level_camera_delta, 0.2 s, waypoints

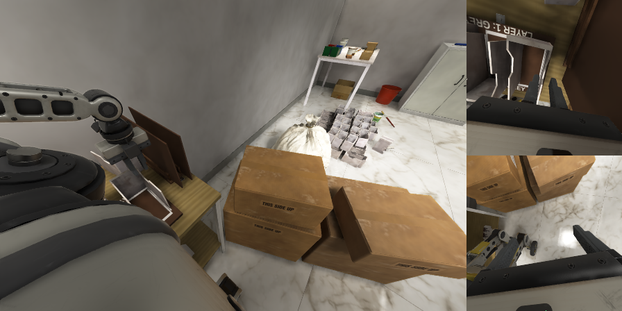R 425 232 -128, 11 92 37, 96 0 -29, 110. L -297 367 332, 0 100 -1, 62 1 78, 21. Base. Head 38 43. Camera 521, 0 68 73, 100 0 0

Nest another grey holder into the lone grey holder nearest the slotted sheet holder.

R500500500 L481468515500519500501
